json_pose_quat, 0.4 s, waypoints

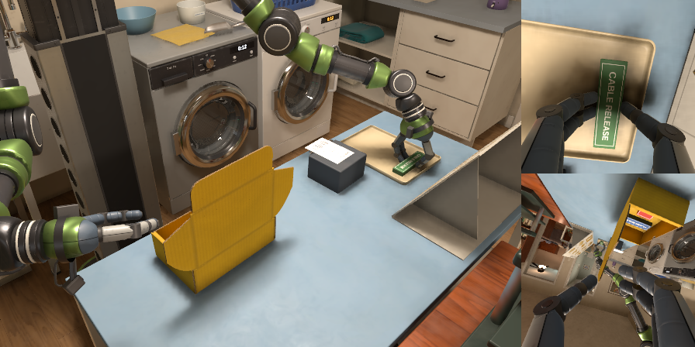R 584 -190 255, -3 93 -36, -89 -19 -41, 30, tips 0 -24 146, 12 23 147, -12 23 147. L 600 621 22, -1 11 -99, 100 6 0, 30, tips 0 25 145, 12 -22 146, -12 -22 146. Base. Camera 1108 -375 737, -62 52 -59, 65 76 -1
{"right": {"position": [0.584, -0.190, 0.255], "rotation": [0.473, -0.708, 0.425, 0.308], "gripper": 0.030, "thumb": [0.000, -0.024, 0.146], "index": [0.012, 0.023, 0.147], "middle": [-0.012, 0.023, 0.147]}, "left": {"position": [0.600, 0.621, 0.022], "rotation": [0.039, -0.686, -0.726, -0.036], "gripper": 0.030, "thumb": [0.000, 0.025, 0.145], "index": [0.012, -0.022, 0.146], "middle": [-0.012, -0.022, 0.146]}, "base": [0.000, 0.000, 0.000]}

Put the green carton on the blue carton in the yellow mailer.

{"left": {"position": [0.601, 0.621, 0.042], "rotation": [0.039, -0.686, -0.726, -0.037], "gripper": 0.015, "thumb": [0.000, 0.018, 0.143], "index": [0.012, -0.016, 0.145], "middle": [-0.012, -0.016, 0.145]}}
